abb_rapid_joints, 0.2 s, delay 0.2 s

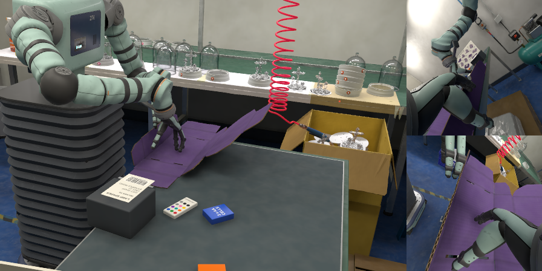R joints 58 53 -66 103 89 -74 23, 444 -153 859, -16 -28 -95, 49 81 -32, 81, tips 13 -11 103, 18 89 104, 3 92 105. L joints 13 24 -37 119 60 -58 -5, 352 -14 868, 16 -38 -91, -37 83 -41, 69, tips 13 2 105, 18 -80 105, 4 -80 105. Torso joints 281. Base. Camera 899 -1275 1416, -26 88 -39, 95 30 4
T_ROB_R: MoveAbsJ [58.0,52.6,-66.2,102.8,89.4,-74.3,23.0], vmax, fine, tool0;
T_ROB_R: g_MoveTo 80.6;
T_ROB_R: Set_thumb [12.9,-10.6,103.2];
T_ROB_R: Set_index [17.7,88.9,104.3];
T_ROB_R: Set_middle [2.8,92.1,104.7];
T_ROB_L: MoveAbsJ [13.4,24.1,-36.9,119.1,60.2,-58.5,-4.8], vmax, fine, tool0;
T_ROB_L: g_MoveTo 69.3;
T_ROB_L: Set_thumb [12.8,1.9,104.6];
T_ROB_L: Set_index [18.0,-80.1,105.4];
T_ROB_L: Set_middle [4.4,-80.0,105.3];
Set_torso [280.6];
Set_base [0.0,0.0,0.0];

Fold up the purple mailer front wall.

T_ROB_R: MoveAbsJ [58.3,52.0,-66.9,101.7,90.0,-75.2,23.1], vmax, fine, tool0;
T_ROB_R: Set_thumb [12.9,-10.9,103.2];
T_ROB_R: Set_index [17.6,88.5,103.7];
T_ROB_R: Set_middle [2.8,95.5,104.4];
T_ROB_L: MoveAbsJ [23.5,20.6,-37.4,117.3,59.5,-80.3,16.0], vmax, fine, tool0;
T_ROB_L: g_MoveTo 70.8;
T_ROB_L: Set_thumb [12.9,1.2,104.6];
T_ROB_L: Set_index [17.9,-79.6,105.4];
T_ROB_L: Set_middle [3.3,-83.7,104.9];
Set_base [0.1,-0.1,0.0];
